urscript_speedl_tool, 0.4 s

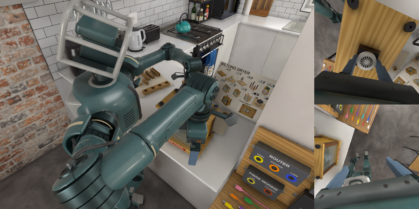R 102 460 355, 0 100 0, -10 0 -100, 110. L 161 620 756, 0 100 0, 51 0 86, 53. Base. Camera 899, 0 65 76, 100 0 0

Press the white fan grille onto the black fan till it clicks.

speedl(in_tool([0.000, 0.000, 0.000, 0.00, 0.00, 0.00]), a=5) # right
rq_move(0) # right
speedl(in_tool([-0.001, 0.001, 0.007, 0.00, 0.00, 0.00]), a=5) # left
rq_move(156) # left
set_base([0.000, 0.000, 0.000])
